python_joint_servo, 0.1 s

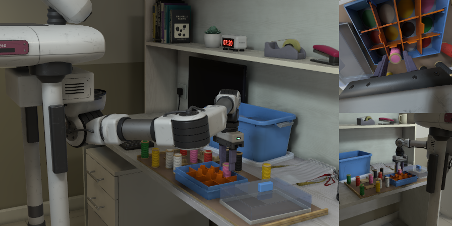R joints 65 96 -85 109 -83 92 -136, 704 -86 81, 1 -1 -100, 0 100 -1, 41. Torso joints 524. Base. Camera -170 -1272 579, 47 86 -22, 88 -48 1
arm.servo_j([1.143, 1.681, -1.492, 1.909, -1.452, 1.608, -2.374])
arm.gripper.move(0.041)
torso.move(0.524)
base.move(0.000, 0.000, 0.000)

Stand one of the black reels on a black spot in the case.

arm.servo_j([1.137, 1.706, -1.460, 1.895, -1.419, 1.630, -2.377])
